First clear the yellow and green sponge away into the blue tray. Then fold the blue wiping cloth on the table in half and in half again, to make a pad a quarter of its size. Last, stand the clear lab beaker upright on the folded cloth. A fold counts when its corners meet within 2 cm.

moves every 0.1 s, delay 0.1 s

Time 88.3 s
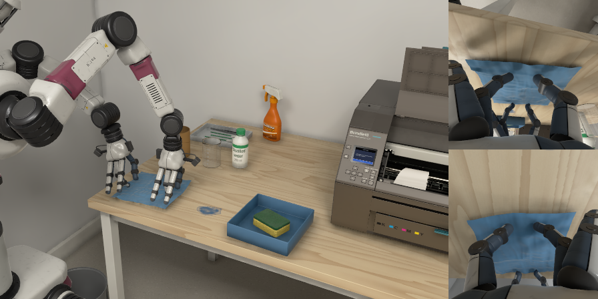C525 R462695597500600499464499407034t500473645i523600631m500525646r477602630e425567591 L425695612531594489536499593033t500526645i523400631m500475647r477400631e341601641

hold
hold
hold
R500501500 L500501500
R500502500 L500503500
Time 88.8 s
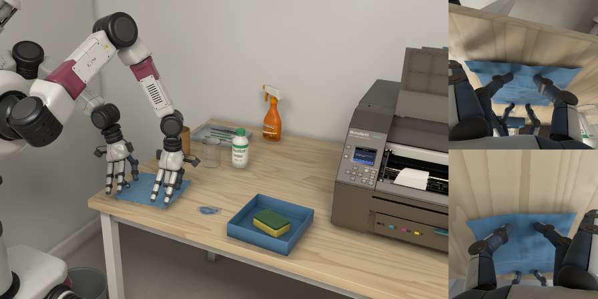C525 R462696597500600500464499407034t500473645i523600631m500525646r477602630e426567591 L425696612531594489536499593033t500526645i523400631m500475647r477400631e341601641

R500503500 L500504500
R500503500 L500503500
R500503500 L500503501
R500503500 L500503501
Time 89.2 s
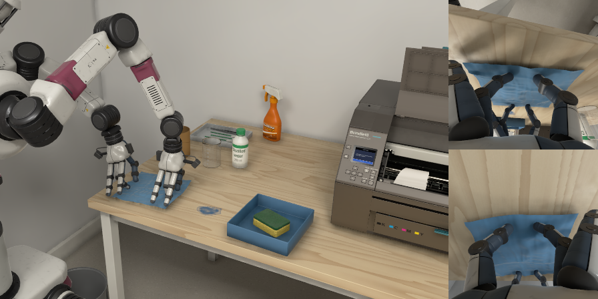C525 R462697597500600499464499407034t500473645i523600631m500525646r477602630e426568591 L425697612531594489536499593033t500526645i523400631m500475647r477400631e342602641

hold
R500502500500500500500
hold
R500502500500500500500
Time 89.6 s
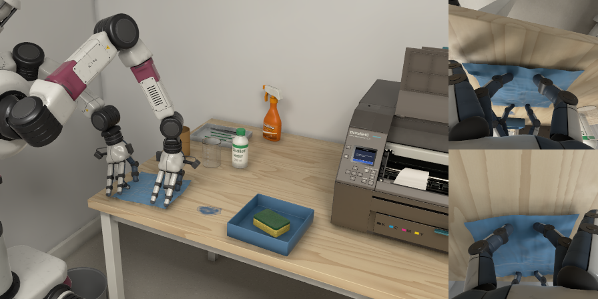C525 R462697597500600500464500407033t500474645i523600631m500525646r477602630e427568591 L425697612531594489536499593033t500526645i523400631m500475646r477400631e342602641

hold
Lt500501500
Rt500504500i500502498m500496500r500501499 Lt500496500i500498498m500504500r500498498
Rt500505500 Lt500495500
Rm500496500
Rt500505500m500496500 Lt500495500m500504500
Rt500505500m500496500 L499503499t500495500m500504500
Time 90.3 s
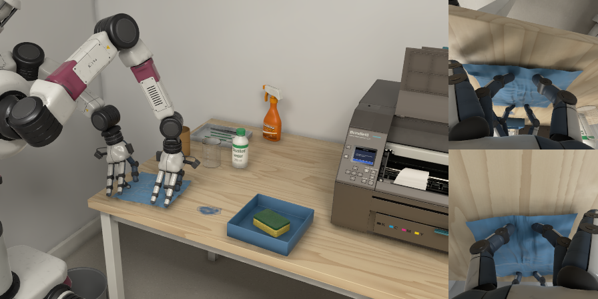C525 R462697598500600500464500407027t500477645i523600632m500522646r477601631e427568591 L425697612531594489536499593029t500524645i523400632m500478646r477400632e342602641

Rm500496500 Lt500494500m500504500
Rt500505500m500496500 Lm500504500
Rt500504500m500496500 Lt500494499m500504500
Rt500504500m500496500 Lt500494499m500504500
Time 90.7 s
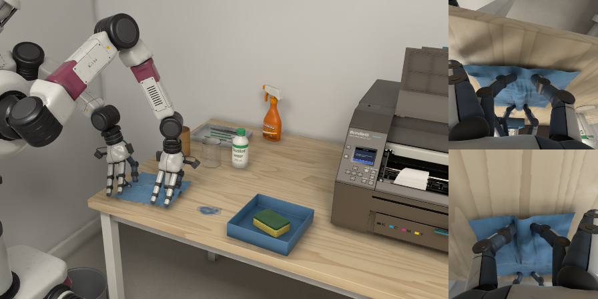C525 R462697598500600500464500407019t500481645i523600632m500518646r477601631e427568591 L425697612531594490536498593022t500522646i523400632m500482646r477400632e342602641

Rt500504500m500496500 Lt500494499m500504500
Rt500504500m500496500 Lm500504500
Rt500504500m500496500 Lt500495500m500504500
Rt500504500m500496500 Lt500495500m500505500
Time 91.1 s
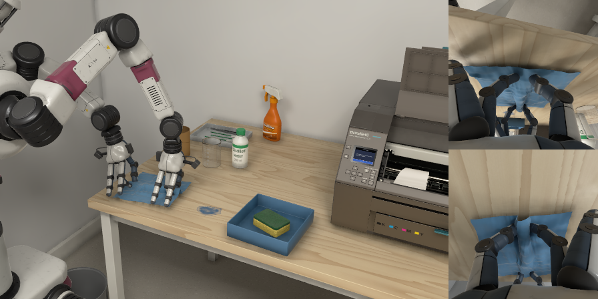C525 R462697597500600500464500407010t500485644i523600632m500513646r477601631e427568591 L425697612531594490536498593014t500519645i523400632m500487646r477400632e342602641

Rm500496500 Lt500495500m500505500
Rt500504501m500496501 Lt500494500m500505500
Rm500496501 Lt500494499m500505500
Rt500504500m500496500 Lt500494499m500505500
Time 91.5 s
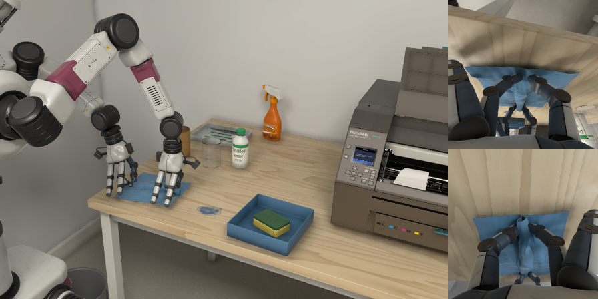C525 R462697597500600500464500407002t500489644i523600632m500509646r477601631e427568591 L425697612531594490536498593006t500516645i523400632m500492647r477400632e342602641

Rt500505500m500494500 Lt500494499m500505500
Rt500505500m500494500 Lt500494500m500505500
Rt500503499m500494498 Lm500504500
Rt500510496i500501499m500486494r500499501 Lt500494500
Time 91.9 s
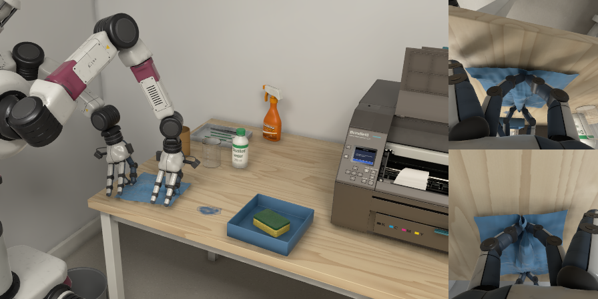C525 R462697597500600500464500407000t500490646i523600632m500508648r477601631e426568591 L425697612531594490536498593000t500512645i523400632m500497647r477400632e342602641

Rt500515493i500497502m500478489r500496504 Lt500493499
Rt500516493i500494505m500477488r500493506 Lt500493499
Ri500494505r500492506 Lt500492499
Ri500496503r500494505 Lt500492499
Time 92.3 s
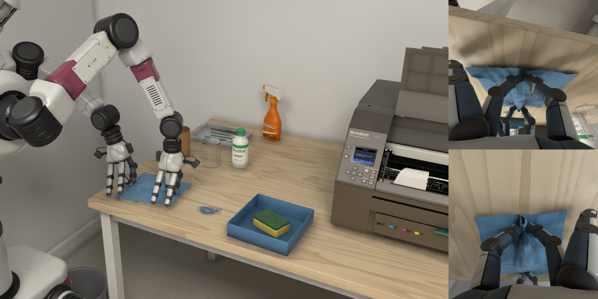C525 R462697597500600500464500407000t500491646i523595636m500507648r477598634e426568591 L425697613531594490536498593000t500510646i523400632m500496648r477400632e342602641

Ri500497502r500494504 Lt500496498m500505498
Ri500497502r500494504 Lt500491496i500498498m500513494r500498498
Lt500486493i500502501m500520489r500502501
Ri500498501r500495503 Lt500483492i500505504m500524487r500505504
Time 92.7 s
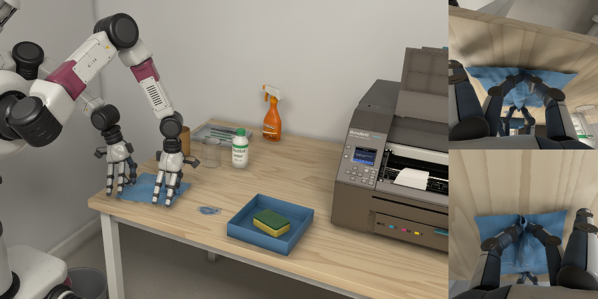C525 R462697597500600500464500407000t500491646i523590639m500507648r477590639e426568591 L425697612531594490536498593000t500509646i523400632m500496648r477400632e342602641

Ri500498501 Li500506505r500506505
Ri500497502 Li500505503r500504503
Ri500496502r500497501 Li500503502r500503502
Lr500503502
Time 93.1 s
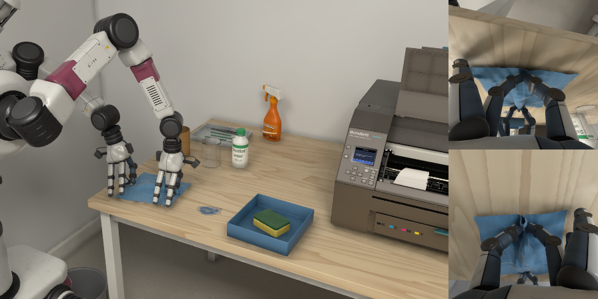C525 R462697597500600500464500407000t500491646i523588641m500507648r477585642e426568591 L425697612531594490536498593000t500508646i523408638m500497648r477408638e342602641

Ri500498501r500497501 Li500505503
Ri500497501r500496502 L500504498r500503502e495517507
Rr500495502 Le491531513
Ri500497501 L500504499499500501500i500504502e489538513
